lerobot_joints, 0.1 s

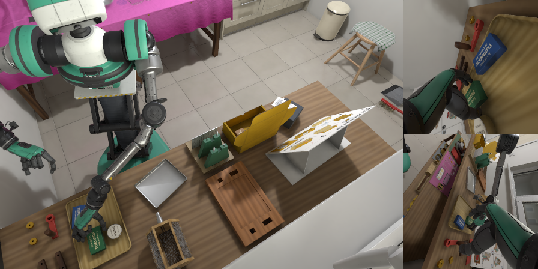R joints -4 68 2 128 86 -51 -74, 426 -223 972, 58 1 -81, -2 100 -1, 76, tips 15 1 124, 24 92 125, 6 92 125, -10 41 66, -21 39 60. L joints 66 9 -82 55 47 -30 -25, 654 -45 832, 54 17 -83, -32 95 -1, 67, tips 15 -6 124, 24 -88 125, 6 -88 125, -10 -40 66, -22 -39 60. Torso joints 298. Base. Camera 904 326 1883, -53 9 -84, 13 99 3
{"right_j1.pos": -4.4, "right_j2.pos": 68.2, "right_j3.pos": 1.5, "right_j4.pos": 128.2, "right_j5.pos": 86.4, "right_j6.pos": -51.2, "right_j7.pos": -74.1, "right_grip.pos": 79, "right_thumb_x.pos": 14.9, "right_thumb_y.pos": 1.2, "right_thumb_z.pos": 124.3, "right_index_x.pos": 23.8, "right_index_y.pos": 91.7, "right_index_z.pos": 125.4, "right_middle_x.pos": 6.5, "right_middle_y.pos": 92.3, "right_middle_z.pos": 125.3, "right_ring_x.pos": -10.1, "right_ring_y.pos": 40.6, "right_ring_z.pos": 65.7, "right_little_x.pos": -21.3, "right_little_y.pos": 39.1, "right_little_z.pos": 59.8, "left_j1.pos": 66.1, "left_j2.pos": 8.9, "left_j3.pos": -81.6, "left_j4.pos": 54.9, "left_j5.pos": 46.7, "left_j6.pos": -30.1, "left_j7.pos": -24.5, "left_grip.pos": 70, "left_thumb_x.pos": 15.2, "left_thumb_y.pos": -5.8, "left_thumb_z.pos": 124.1, "left_index_x.pos": 23.5, "left_index_y.pos": -88.3, "left_index_z.pos": 125.3, "left_middle_x.pos": 6.2, "left_middle_y.pos": -88.2, "left_middle_z.pos": 125.3, "left_ring_x.pos": -10.1, "left_ring_y.pos": -39.8, "left_ring_z.pos": 65.9, "left_little_x.pos": -21.5, "left_little_y.pos": -39.2, "left_little_z.pos": 59.5, "t1.pos": 298.4, "forward.pos": 0.0, "left.pos": 0.0, "turn_left.pos": 0.0}

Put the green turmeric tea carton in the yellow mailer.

{"right_j1.pos": -4.4, "right_j2.pos": 68.2, "right_j3.pos": 1.5, "right_j4.pos": 128.1, "right_j5.pos": 86.5, "right_j6.pos": -51.2, "right_j7.pos": -74.1, "right_grip.pos": 79, "right_thumb_x.pos": 14.9, "right_thumb_y.pos": 1.0, "right_thumb_z.pos": 124.3, "right_index_x.pos": 23.8, "right_index_y.pos": 91.9, "right_index_z.pos": 125.4, "right_middle_x.pos": 6.4, "right_middle_y.pos": 92.2, "right_middle_z.pos": 125.3, "right_ring_x.pos": -10.1, "right_ring_y.pos": 40.6, "right_ring_z.pos": 65.9, "right_little_x.pos": -21.6, "right_little_y.pos": 39.2, "right_little_z.pos": 59.2, "left_j1.pos": 65.2, "left_j2.pos": 7.8, "left_j3.pos": -81.8, "left_j4.pos": 52.7, "left_j5.pos": 46.8, "left_j6.pos": -28.5, "left_j7.pos": -25.4, "left_grip.pos": 70, "left_thumb_x.pos": 15.0, "left_thumb_y.pos": -6.1, "left_thumb_z.pos": 124.1, "left_index_x.pos": 23.5, "left_index_y.pos": -88.1, "left_index_z.pos": 125.3, "left_middle_x.pos": 6.1, "left_middle_y.pos": -88.9, "left_middle_z.pos": 125.3, "left_ring_x.pos": -10.3, "left_ring_y.pos": -40.1, "left_ring_z.pos": 65.3, "left_little_x.pos": -20.6, "left_little_y.pos": -38.7, "left_little_z.pos": 59.7, "t1.pos": 298.4, "forward.pos": 0.0, "left.pos": 0.0, "turn_left.pos": 0.0}
